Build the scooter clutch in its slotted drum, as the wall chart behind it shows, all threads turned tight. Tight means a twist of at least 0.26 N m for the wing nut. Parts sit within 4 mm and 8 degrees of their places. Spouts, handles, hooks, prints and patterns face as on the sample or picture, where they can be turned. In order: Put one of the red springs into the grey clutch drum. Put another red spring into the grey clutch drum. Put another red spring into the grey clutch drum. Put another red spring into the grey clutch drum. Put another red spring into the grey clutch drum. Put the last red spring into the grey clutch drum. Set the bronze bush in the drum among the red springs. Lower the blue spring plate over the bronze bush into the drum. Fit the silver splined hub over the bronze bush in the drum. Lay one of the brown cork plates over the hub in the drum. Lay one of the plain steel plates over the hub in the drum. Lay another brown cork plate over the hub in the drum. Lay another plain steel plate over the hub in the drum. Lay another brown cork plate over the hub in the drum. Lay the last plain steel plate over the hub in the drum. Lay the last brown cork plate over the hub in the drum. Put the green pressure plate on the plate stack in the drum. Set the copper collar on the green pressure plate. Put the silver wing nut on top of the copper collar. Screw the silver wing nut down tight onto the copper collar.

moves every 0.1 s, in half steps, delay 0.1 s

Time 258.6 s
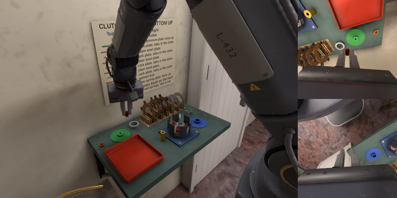C526 R581568377500600500401500486015e639458366 L475572378492595529403500475011e504472303

L596476500500536500500
L598474499500538500500
L598474499500538500500
L596476500499536498500
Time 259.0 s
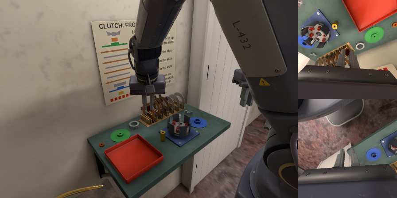C526 R581568377500600500401500486015e639458366 L496567378500596530400499503011e510468298

L596478500499536498500
L594484500500536500500
L582502504500530500500
L565524509500522500500
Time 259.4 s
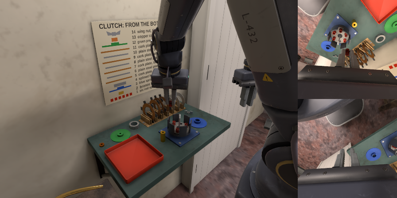C526 R581568377500600500401500486015e639458366 L517564378509596528405500531011e514465297

L542544515499514498500
L521554517
L513560517
L511560516
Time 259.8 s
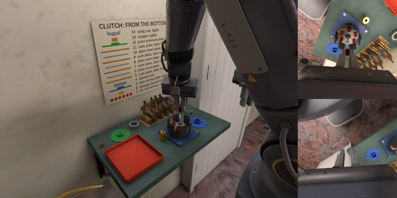C526 R581568377500600500401500486015e639458366 L523575382511596527407501537011e510469306

L508558514
L506552515
L505534509
L503518503
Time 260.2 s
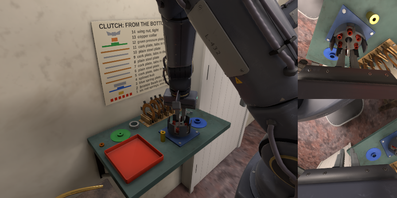C526 R581568377500600500401500486015e639458366 L525586385511596527407501537011e507473315

L502506501
hold
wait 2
L499500498
L499502496
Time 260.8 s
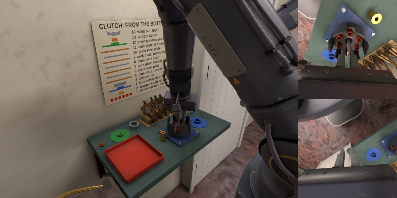C526 R581568377500600500401500486015e639458366 L525587386511596527407500537011e507474317

L499506496
L501510498
hold
hold
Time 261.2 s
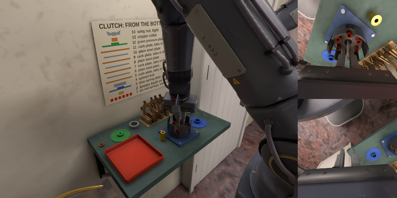C526 R581568377500600500401500486015e639458366 L525589385511596527407501537011e507474318

hold
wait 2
L500500500501500502510
L500500500501500502504
L501500498
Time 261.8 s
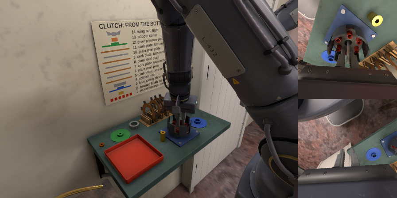C526 R581568377500600500401500486015e639458366 L524589385511596527407500537011e507474319

hold
hold
hold
L502496499
L502486499
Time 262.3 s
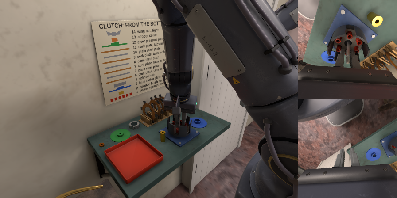C526 R581568377500600500401500486015e639458366 L525589385511596527407500537015e507474319

L502472499
L499450498
L499434496500500500520e503484451
L488430489496500501500e506482448
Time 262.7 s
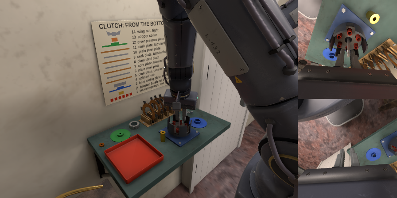C526 R581568377500600500401500486015e639458366 L524584385510596527407500537015e508472315

L474442476488502503500
L455470459479502508500
L440498444474500510500
L434518442472500510500
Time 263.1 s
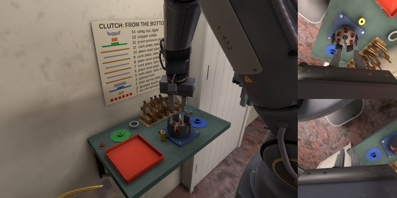C526 R581568377500600500401500486015e639458366 L519572380508598519407500537035e510469306

L439528447474500512500
L460534463482500509500
L482534480491500505500
L493526491
